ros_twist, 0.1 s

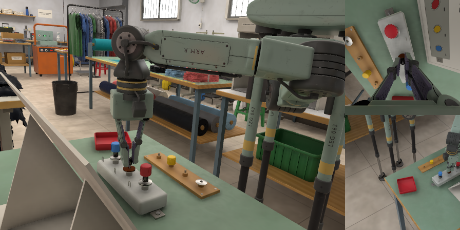R 723 -183 882, 0 1 -100, 84 -54 0, 10. Camera 1133 233 1143, -77 -58 -27, -61 79 7

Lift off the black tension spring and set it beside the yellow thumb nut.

twist: {linear: {x: -0.003, y: -0.003, z: 0.068}, angular: {x: 0.00, y: 0.00, z: 0.00}}
gripper: {position: 0.007}
